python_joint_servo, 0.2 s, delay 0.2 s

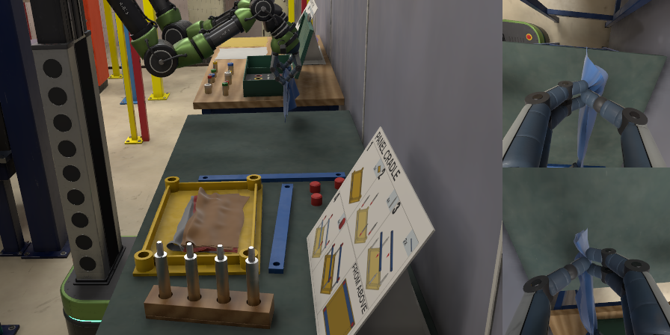R joints -14 21 97 -9 -79 -168, 629 -99 183, 0 0 -100, -100 -1 0, 0, tips 0 -4 141, 12 8 144, -12 7 144. L joints -16 21 96 -11 -79 -165, 627 87 183, 0 0 -100, 100 1 0, 0, tips 0 2 140, 12 -6 145, -12 -7 145. Torso joints 717. Base. Camera 635 -1898 668, -7 91 -40, 100 5 -4
right.servo_j([-0.251, 0.368, 1.686, -0.160, -1.373, -2.924])
right.gripper.move(0.000)
right.move_thumb(0.000, -0.004, 0.141)
right.move_index(0.012, 0.008, 0.144)
right.move_middle(-0.012, 0.007, 0.144)
left.servo_j([-0.279, 0.370, 1.681, -0.193, -1.376, -2.880])
left.gripper.move(0.000)
left.move_thumb(0.000, 0.002, 0.140)
left.move_index(0.012, -0.006, 0.145)
left.move_middle(-0.012, -0.007, 0.145)
torso.move(0.717)
base.move(0.000, 0.000, 0.000)

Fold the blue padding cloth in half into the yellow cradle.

right.servo_j([-0.280, 0.283, 1.848, -0.176, -1.457, -2.913])
right.gripper.move(0.001)
right.move_thumb(0.000, 0.011, 0.133)
right.move_index(0.012, -0.005, 0.138)
right.move_middle(-0.012, -0.006, 0.138)
left.servo_j([-0.298, 0.282, 1.847, -0.202, -1.460, -2.881])
left.move_thumb(0.000, -0.011, 0.133)
left.move_index(0.012, 0.007, 0.138)
left.move_middle(-0.012, 0.007, 0.138)
